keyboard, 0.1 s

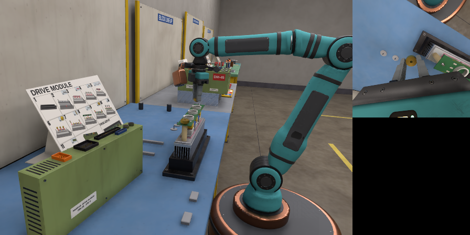R 106 246 1166, 0 100 1, 41 1 -91, 27. Camera 433, 1 28 96, 100 -4 0

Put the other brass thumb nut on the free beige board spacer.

> r11 s15 q4 x27
